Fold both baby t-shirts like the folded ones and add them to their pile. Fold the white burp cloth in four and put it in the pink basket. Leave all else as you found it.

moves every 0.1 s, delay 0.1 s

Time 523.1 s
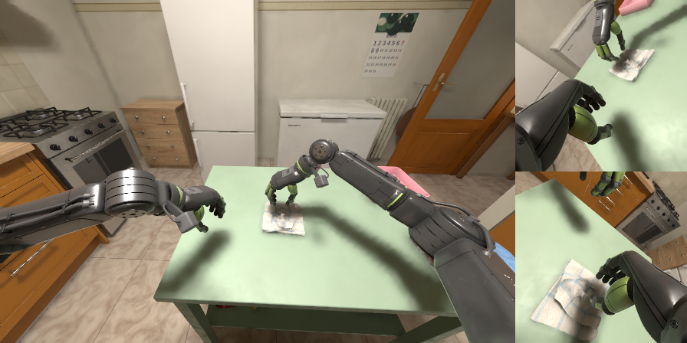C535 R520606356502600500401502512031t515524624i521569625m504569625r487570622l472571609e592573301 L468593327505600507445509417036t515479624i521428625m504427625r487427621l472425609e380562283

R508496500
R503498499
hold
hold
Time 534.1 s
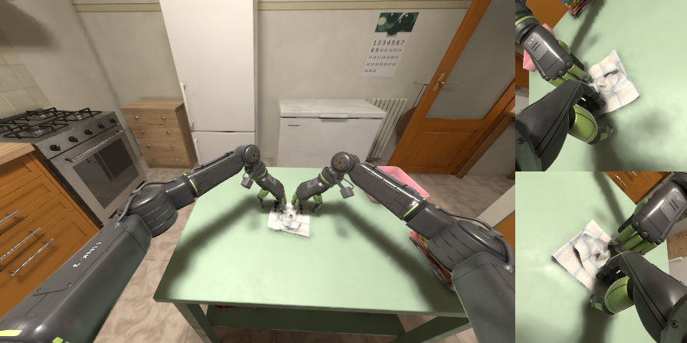C535 R544622361511599499401511511031t515524624i521569626m504569625r487570622l472571609e598576296 L509619363487599501401487511036t515479624i521428625m504427625r487427621l472425609e441570314

hold
Rm501501500
hold
L499500499
L499501499
Rm500501501 L499503499
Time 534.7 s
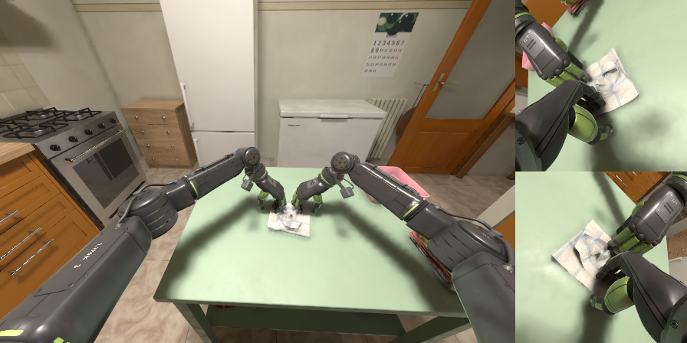C535 R544622361511599499401511511031t515524624i521569626m505570625r487570622l472571609e598576296 L510620363487599502401487511036t515479624i521428625m504427625r487427621l472425609e441571314

Rm499501501 L499504500
L499504499
L498504499
Li500499501
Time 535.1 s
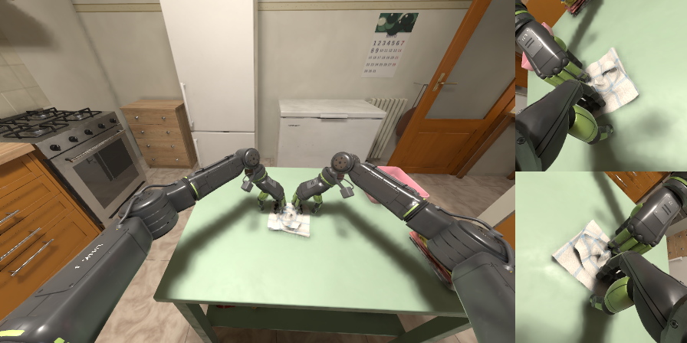C535 R544622361511599499401512511031t515524624i521569626m504570626r487570622l472571609e598576296 L510621363488599502401488511035t515479624i521429625m504428625r487427621l472425609e441572314

L498504500
Ri500500499
Rm500501500 Li500498501
Rm500501500
R500502499m501500500 Lm499498501
